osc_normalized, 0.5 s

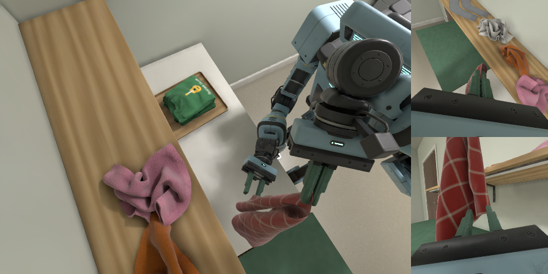R 494 103 280, 71 62 33, 59 -78 19, 30. L 494 154 651, 43 60 -68, 77 -63 -7, 2. Base. Camera 670 116 1044, -15 -31 -94, -91 42 0

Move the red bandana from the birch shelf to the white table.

[0.002, 0.002, -0.001, 0.000, 0.000, 0.000, 0.69, 0.000, 0.000, 0.000, 0.000, 0.000, 0.000, 1.00, 0.000, 0.000, 0.000]
